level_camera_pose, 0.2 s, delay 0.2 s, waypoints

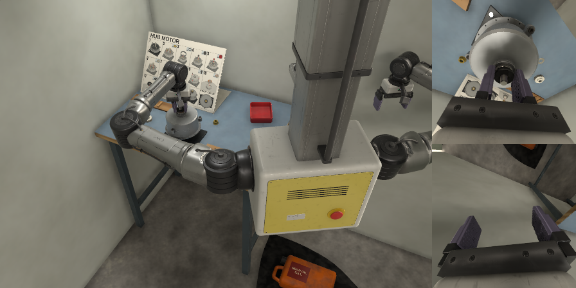R 622 900 1119, 0 100 0, -100 0 -8, 94. L -187 962 1221, 0 100 0, -100 0 1, 32. Base. Camera 1922, -3 69 72, 100 4 0
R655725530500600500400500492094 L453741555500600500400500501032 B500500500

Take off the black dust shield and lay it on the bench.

L452734555500600500400500501000
